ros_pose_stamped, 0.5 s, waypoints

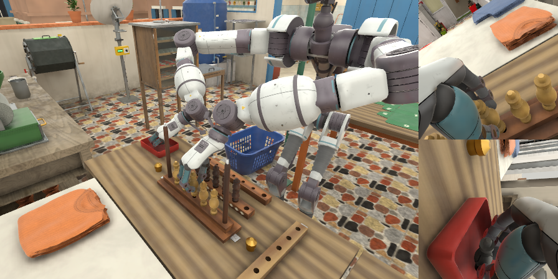R 649 -482 43, 0 -75 -66, 100 0 0, 21, tips 21 37 153, 34 83 154, 9 75 155. L 804 -73 100, 0 -6 -100, -100 10 -1, 22, tips 21 -37 153, 34 -81 154, 9 -78 154. Base. Camera 1247 396 623, -65 -59 -49, -67 74 0
right_pose: {position: {x: 0.6485, y: -0.4815, z: 0.0425}, orientation: {x: 0.645, y: 0.643, z: -0.293, w: 0.291}}
right_gripper: {position: 0.0215}
right_thumb: {thumb_x: 0.0214, thumb_y: 0.0368, thumb_z: 0.1532}
right_index: {index_x: 0.0340, index_y: 0.0827, index_z: 0.1544}
right_middle: {middle_x: 0.0092, middle_y: 0.0747, middle_z: 0.1547}
left_pose: {position: {x: 0.8044, y: -0.0731, z: 0.0996}, orientation: {x: 0.671, y: -0.740, z: 0.024, w: 0.020}}
left_gripper: {position: 0.0222}
left_thumb: {thumb_x: 0.0212, thumb_y: -0.0367, thumb_z: 0.1527}
left_index: {index_x: 0.0337, index_y: -0.0807, index_z: 0.1543}
left_middle: {middle_x: 0.0087, middle_y: -0.0780, middle_z: 0.1541}
base: {forward: 0.0000, left: 0.0000, turn_left: 0.000}

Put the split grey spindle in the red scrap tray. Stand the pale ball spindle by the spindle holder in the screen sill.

right_pose: {position: {x: 0.6493, y: -0.4807, z: 0.0423}, orientation: {x: 0.646, y: 0.640, z: -0.297, w: 0.289}}
right_gripper: {position: 0.0053}
right_thumb: {thumb_x: 0.0224, thumb_y: 0.0424, thumb_z: 0.1522}
right_index: {index_x: 0.0330, index_y: 0.0782, index_z: 0.1537}
right_middle: {middle_x: 0.0092, middle_y: 0.0731, middle_z: 0.1538}
left_pose: {position: {x: 0.8072, y: -0.0733, z: 0.0916}, orientation: {x: 0.671, y: -0.740, z: 0.026, w: 0.019}}
left_gripper: {position: 0.0073}
left_thumb: {thumb_x: 0.0222, thumb_y: -0.0491, thumb_z: 0.1496}
left_index: {index_x: 0.0326, index_y: -0.0726, index_z: 0.1523}
left_middle: {middle_x: 0.0087, middle_y: -0.0737, middle_z: 0.1528}
base: {forward: 0.0000, left: 0.0000, turn_left: 0.001}
